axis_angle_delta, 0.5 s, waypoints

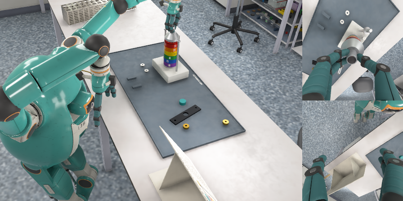R 320 -191 367, 0 0 -100, 1 100 0, 126, tips 0 -75 146, 12 74 147, -12 74 147. L 442 552 283, -2 -1 -100, 37 93 -2, 15, tips 0 17 145, 12 -15 147, -12 -15 146. Base. Camera 630 -973 1108, -14 74 -65, 98 20 1

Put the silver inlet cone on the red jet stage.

right position: 0.0 0.0 0.0
left position: 0.0 0.0 -1.4; rotation: -0.65 0.68 -0.34 0.3; gripper: 0.0; thumb: 0.0 -1.4 -0.6; index: 0.0 1.2 -0.5; middle: 0.0 1.0 -0.4
base: 0.0 0.0 0.0
